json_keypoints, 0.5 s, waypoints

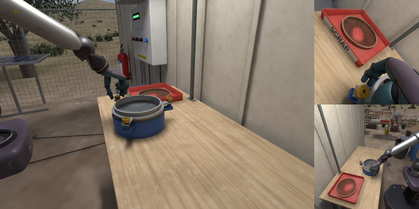R 501 45 907, -1 -1 -100, 99 15 -1, 34, tips 15 22 124, 24 71 125, 6 71 125, -10 40 66, -22 39 60. Base. Camera 243 -674 1162, 50 77 -39, 83 -56 -4
{"arm": {"points": [502.3, 46.1, 1026.8, 474.6, 41.2, 907.1, 528.1, 49.5, 906.6], "thumb": [14.8, 22.0, 124.4], "index": [23.9, 71.0, 125.3], "middle": [6.1, 71.4, 125.2], "ring": [-10.4, 40.1, 65.9], "little": [-21.6, 39.3, 59.6]}, "base": [0.0, 0.0, 0.000]}

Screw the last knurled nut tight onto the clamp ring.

{"arm": {"points": [502.6, 46.0, 1027.2, 485.3, 24.5, 907.3, 518.8, 66.9, 907.1], "thumb": [15.0, 22.6, 124.4], "index": [23.9, 70.9, 125.2], "middle": [6.1, 71.7, 125.2], "ring": [-10.5, 40.2, 66.1], "little": [-21.1, 39.2, 58.9]}}
